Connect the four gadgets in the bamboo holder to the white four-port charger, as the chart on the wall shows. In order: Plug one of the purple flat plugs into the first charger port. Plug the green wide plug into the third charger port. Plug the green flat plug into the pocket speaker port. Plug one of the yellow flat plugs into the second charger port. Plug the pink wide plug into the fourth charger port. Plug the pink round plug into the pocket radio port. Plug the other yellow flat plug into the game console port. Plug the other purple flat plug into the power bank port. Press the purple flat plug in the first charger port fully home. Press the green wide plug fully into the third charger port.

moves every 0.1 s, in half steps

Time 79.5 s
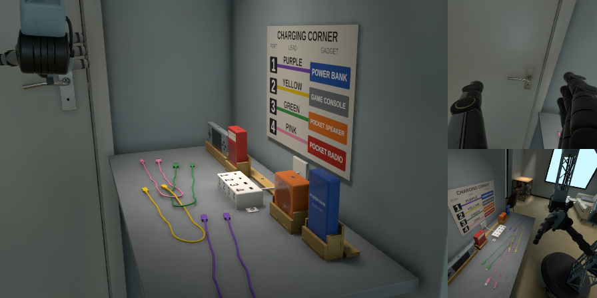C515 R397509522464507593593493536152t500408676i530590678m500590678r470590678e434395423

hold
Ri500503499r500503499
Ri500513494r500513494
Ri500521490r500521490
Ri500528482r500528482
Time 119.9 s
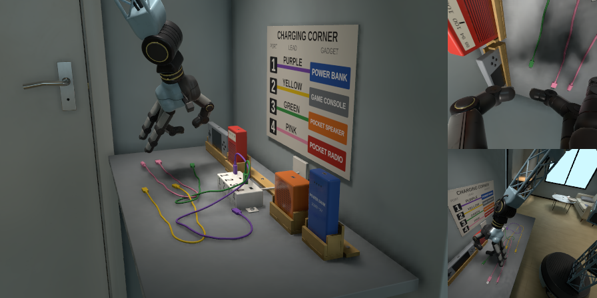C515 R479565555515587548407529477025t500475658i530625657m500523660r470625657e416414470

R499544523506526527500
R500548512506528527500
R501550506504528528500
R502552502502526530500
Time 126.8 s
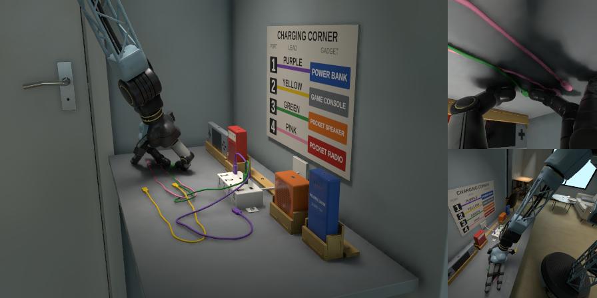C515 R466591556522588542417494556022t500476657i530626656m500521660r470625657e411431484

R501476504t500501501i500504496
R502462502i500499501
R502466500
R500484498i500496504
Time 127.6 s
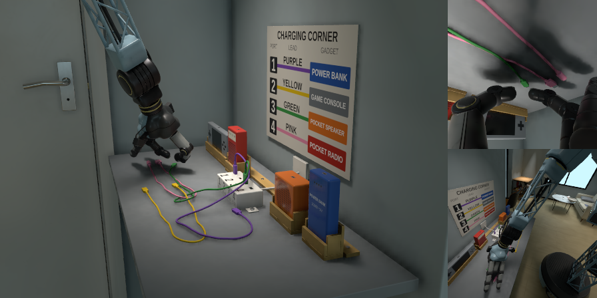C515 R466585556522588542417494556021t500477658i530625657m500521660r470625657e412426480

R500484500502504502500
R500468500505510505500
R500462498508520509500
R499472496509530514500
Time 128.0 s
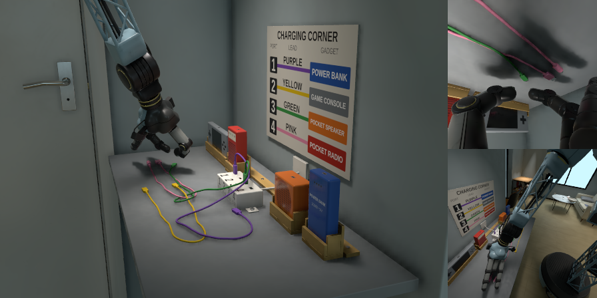C515 R467581556523588543422490561021t500477658i530625657m500521660r470625657e412423478

R496476501512534518500
R500478500512534518500
R500478498512534518500
R500478498511534516500
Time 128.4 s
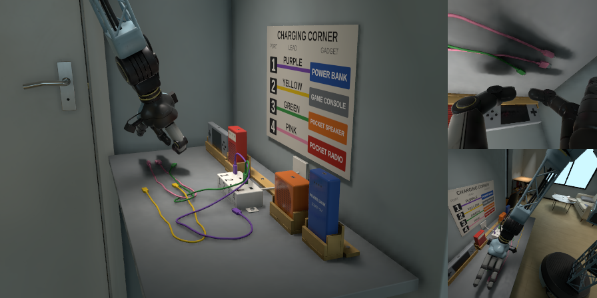C515 R466576556522587545440476576021t500477658i530625657m500521660r470625657e414419475

R500478498511534516500
R498478500514532518500
R502478500514534518500
R502480498512534518500
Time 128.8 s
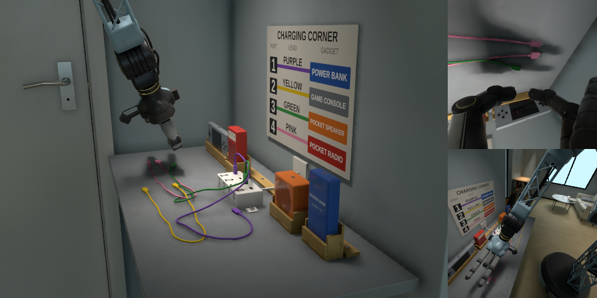C515 R467572556523585547463463585021t500477658i530625657m500521660r470625657e414416473

R498478498512532518500
R500478498512532518500
R502478498512532518500
R498478500512534518500
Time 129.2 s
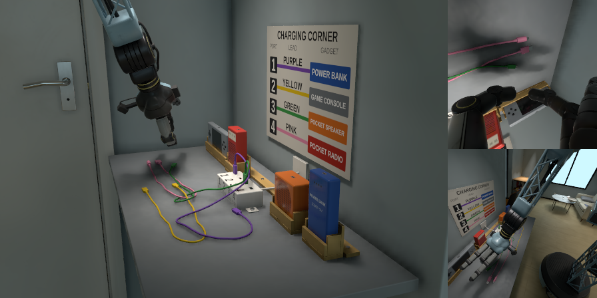C515 R466568556523584549489453587021t500477658i530625657m500521660r470625657e415413470

R500478500514534518500
R498480498514532518500
R499480496512532518500
R500478498512532518500
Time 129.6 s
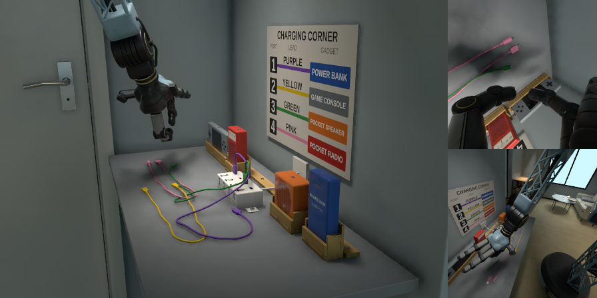C515 R466563556524583551515445582021t500477658i530625657m500521660r470625657e414409469

R498476500514532518500
R498476498514532518500
R497484495512534518500
R497492495512534518500
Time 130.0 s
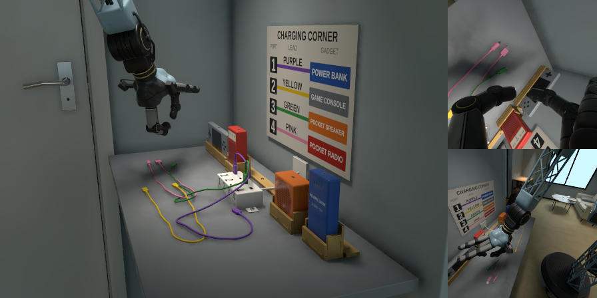C515 R466559556526581552540442571021t500477658i530625657m500521660r470625657e413406467

R495504495512532518500
R497512495512532520500
R496520493512532520500
R497522496512532520500
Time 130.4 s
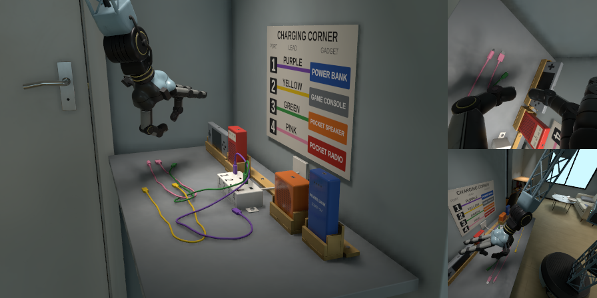C515 R465561555527580553563444554021t500477658i530625657m500521660r470625657e414407467

R498522498512532518500
R500520498512532518500
R499520496514532518500
R500520498514532518500e507518507
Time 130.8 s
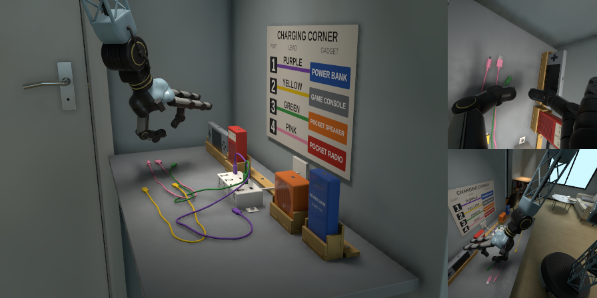C515 R465565554528579554580449533021t500477658i530625657m500521660r470625657e416410468

R500522498514532518500e507518507
R498522500512532518500e507518507
R500522498512532520500e509518504
R498520500514532520500e511518502
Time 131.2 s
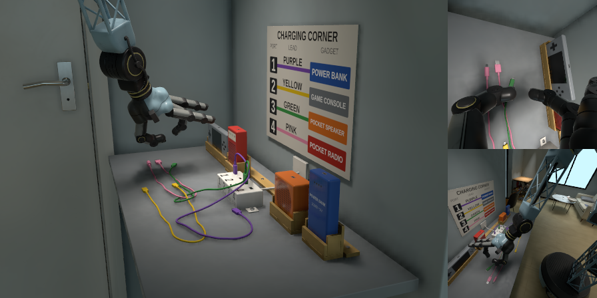C515 R465570554530579554591459509021t500477658i530625657m500521660r470625657e417414469

R498522498514532518500e513520501
R498522498514534518500
R500520498514534518500
R500520500514532518500
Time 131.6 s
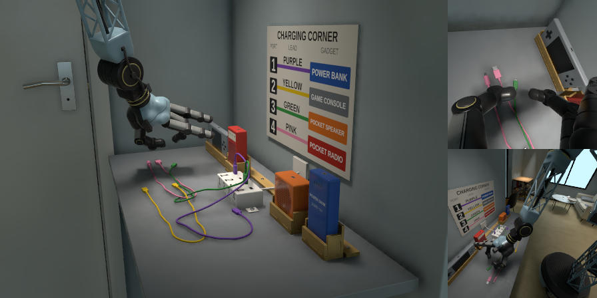C515 R465574554533577555595471484021t500477658i530625657m500521660r470625657e420418469

R500522500512532518500
R500522498512532518500
R498522500513532516500
R498526498513532516500
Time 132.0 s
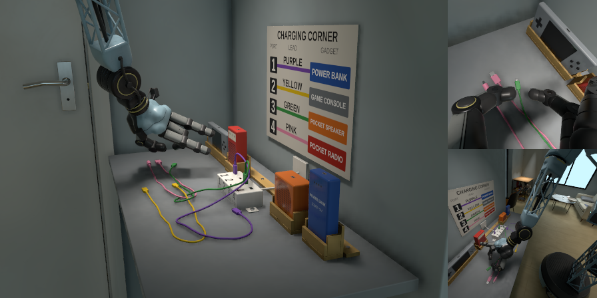C515 R465578554535577554591485461021t500477658i530625657m500521660r470625657e423422469

R498532500511524512500
R500534500506514507500
R500524498503506504500
hold
